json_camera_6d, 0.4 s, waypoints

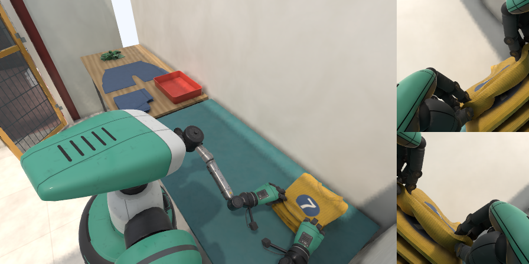R 429 368 824, 56 14 82, 38 -92 -10, 2, tips 14 44 122, 23 60 127, 2 60 128, -13 51 122, -27 51 109. L 357 293 915, 71 33 62, -64 66 40, 0, tips 20 -47 122, 24 -61 127, 4 -53 124, -12 -49 122, -28 -51 109. Base. Camera 1717, -2 -75 -66
{"right": {"position": [0.429, 0.368, 0.824], "rotation": [-0.736, -0.363, 0.571, 0.378, -0.920, -0.098], "gripper": 0.002, "thumb": [0.014, 0.044, 0.122], "index": [0.023, 0.060, 0.127], "middle": [0.002, 0.060, 0.128], "ring": [-0.013, 0.051, 0.122], "little": [-0.027, 0.051, 0.109]}, "left": {"position": [0.357, 0.293, 0.915], "rotation": [0.276, 0.680, -0.679, -0.643, 0.656, 0.395], "gripper": 0.000, "thumb": [0.020, -0.047, 0.122], "index": [0.024, -0.061, 0.127], "middle": [0.004, -0.053, 0.124], "ring": [-0.012, -0.049, 0.122], "little": [-0.028, -0.051, 0.109]}, "base": [0.000, 0.000, 0.000]}

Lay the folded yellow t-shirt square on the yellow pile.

{"right": {"position": [0.425, 0.371, 0.823], "rotation": [-0.731, -0.355, 0.582, 0.350, -0.928, -0.126], "gripper": 0.000, "thumb": [0.019, 0.073, 0.106], "index": [0.019, 0.035, 0.116], "middle": [0.004, 0.045, 0.120], "ring": [-0.012, 0.049, 0.121], "little": [-0.027, 0.051, 0.109]}, "left": {"position": [0.353, 0.295, 0.914], "rotation": [0.276, 0.689, -0.671, -0.620, 0.661, 0.424], "gripper": 0.000, "thumb": [0.020, -0.074, 0.107], "index": [0.019, -0.034, 0.116], "middle": [0.005, -0.046, 0.121], "ring": [-0.012, -0.049, 0.122], "little": [-0.028, -0.051, 0.109]}, "base": [0.000, 0.000, 0.000]}
